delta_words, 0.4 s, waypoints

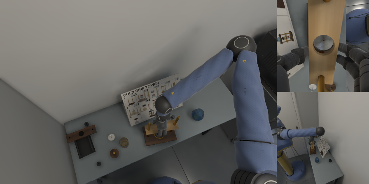R 124 1153 330, 1 100 0, 20 -1 -98, 58, tips 0 -40 176, 15 40 178, -15 40 178. Base. Camera 1342, -1 89 46, 100 1 0

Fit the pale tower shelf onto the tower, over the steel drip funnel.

R right 1 near 1 open 6t500497500i500503500m500503500 B500500500
